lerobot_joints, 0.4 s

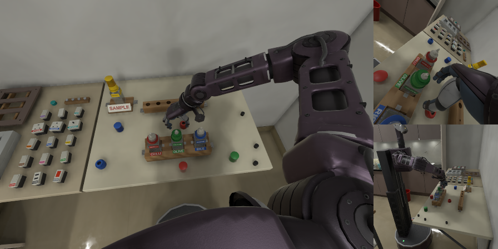R joints 91 46 -120 109 85 -33 -7, 437 -98 135, -6 -12 -99, 35 93 -13, 52, tips 13 8 105, 20 72 105, 6 72 105, -8 34 55, -18 33 50. Torso joints 769. Base. Head -19 58. Camera 116 -24 656, 51 -17 -84, -32 -95 0
{"j1.pos": 91.4, "j2.pos": 45.7, "j3.pos": -120.5, "j4.pos": 109.0, "j5.pos": 85.0, "j6.pos": -32.6, "j7.pos": -6.8, "grip.pos": 64, "thumb_x.pos": 12.9, "thumb_y.pos": 7.7, "thumb_z.pos": 104.8, "index_x.pos": 19.7, "index_y.pos": 71.6, "index_z.pos": 105.3, "middle_x.pos": 5.5, "middle_y.pos": 72.1, "middle_z.pos": 105.4, "ring_x.pos": -8.0, "ring_y.pos": 33.5, "ring_z.pos": 54.8, "little_x.pos": -18.1, "little_y.pos": 32.7, "little_z.pos": 49.9, "t1.pos": 768.6, "forward.pos": 0.0, "left.pos": 0.0, "turn_left.pos": 0.0, "pan.pos": -18.6, "tilt.pos": 57.6}

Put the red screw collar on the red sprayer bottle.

{"j1.pos": 71.6, "j2.pos": 42.1, "j3.pos": -104.9, "j4.pos": 77.8, "j5.pos": 117.9, "j6.pos": -37.6, "j7.pos": -64.0, "grip.pos": 64, "thumb_x.pos": 13.0, "thumb_y.pos": 7.4, "thumb_z.pos": 104.8, "index_x.pos": 19.7, "index_y.pos": 72.0, "index_z.pos": 105.2, "middle_x.pos": 5.5, "middle_y.pos": 72.1, "middle_z.pos": 105.4, "ring_x.pos": -7.9, "ring_y.pos": 34.2, "ring_z.pos": 55.4, "little_x.pos": -17.6, "little_y.pos": 32.5, "little_z.pos": 49.3, "t1.pos": 768.6, "forward.pos": 0.0, "left.pos": 0.0, "turn_left.pos": 0.0, "pan.pos": -18.5, "tilt.pos": 57.6}
